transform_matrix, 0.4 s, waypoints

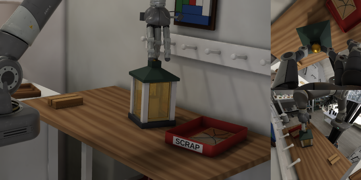R 700 1 280, 0 0 -100, -59 -81 0, 29, tips 0 -27 176, 30 106 171, 0 26 178, -30 106 171. Camera -472 -1190 561, 65 72 -25, 75 -66 4
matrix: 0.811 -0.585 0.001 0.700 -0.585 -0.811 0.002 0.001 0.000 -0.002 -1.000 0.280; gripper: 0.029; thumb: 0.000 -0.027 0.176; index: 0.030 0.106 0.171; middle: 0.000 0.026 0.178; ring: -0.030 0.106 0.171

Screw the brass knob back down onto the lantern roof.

matrix: 0.811 -0.585 0.001 0.700 -0.585 -0.811 0.001 0.001 0.000 -0.001 -1.000 0.280; gripper: 0.038; thumb: 0.000 -0.031 0.176; index: 0.030 0.106 0.170; middle: 0.000 0.030 0.178
